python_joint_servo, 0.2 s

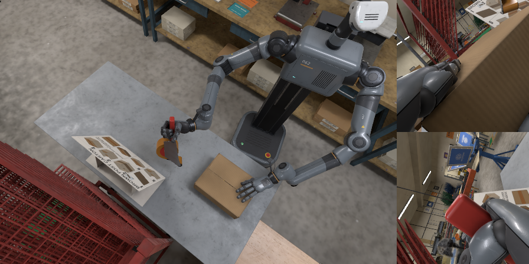R joints 18 50 -8 91 144 52 13, 704 -512 356, 94 -9 32, -1 -97 -25, 24, tips 17 -7 123, 24 34 76, 6 33 75, -12 29 72. L joints 56 29 -88 56 -61 -9 141, 668 -40 52, 35 -25 -90, -72 54 -43, 26, tips 52 -105 74, 33 -142 97, 6 -153 102, -22 -144 98. Torso joints 738. Base. Camera 1035 -256 1299, -40 -12 -91, -42 90 7
right.servo_j([0.321, 0.871, -0.136, 1.581, 2.510, 0.907, 0.219])
right.gripper.move(0.024)
right.move_thumb(0.017, -0.007, 0.123)
right.move_index(0.024, 0.034, 0.076)
right.move_middle(0.006, 0.033, 0.075)
right.move_ring(-0.012, 0.029, 0.072)
left.servo_j([0.974, 0.503, -1.531, 0.985, -1.061, -0.153, 2.458])
left.gripper.move(0.026)
left.move_thumb(0.052, -0.105, 0.074)
left.move_index(0.033, -0.142, 0.097)
left.move_middle(0.006, -0.153, 0.102)
left.move_ring(-0.022, -0.144, 0.098)
torso.move(0.738)
base.move(0.000, 0.000, 0.000)

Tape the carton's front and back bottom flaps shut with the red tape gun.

right.servo_j([0.394, 0.806, -0.155, 1.539, 2.465, 1.040, 0.161])
right.move_index(0.024, 0.035, 0.073)
right.move_middle(0.006, 0.034, 0.072)
right.move_ring(-0.012, 0.030, 0.068)
left.servo_j([0.981, 0.484, -1.547, 0.949, -1.044, -0.118, 2.459])
left.gripper.move(0.012)
left.move_thumb(0.053, -0.104, 0.074)
left.move_index(0.032, -0.139, 0.101)
left.move_middle(0.005, -0.148, 0.107)
left.move_ring(-0.022, -0.144, 0.096)
